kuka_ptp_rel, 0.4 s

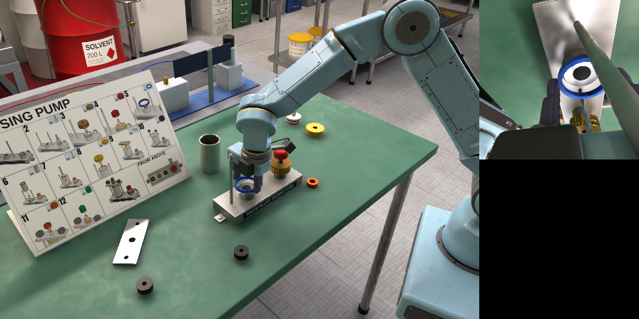R joints -2 36 22 100 -32 56 -56, 556 154 71, 0 0 -100, 96 -29 0, 57. Torso joints 515. Base. Camera 241 816 693, 38 -71 -59, -88 -48 0

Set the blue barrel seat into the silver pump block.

PTP_REL {A1 -0.48, A2 1.76, A3 -0.66, A4 0.96, A5 -0.08, A6 -3.13, A7 1.79}
GRIP(48.5)
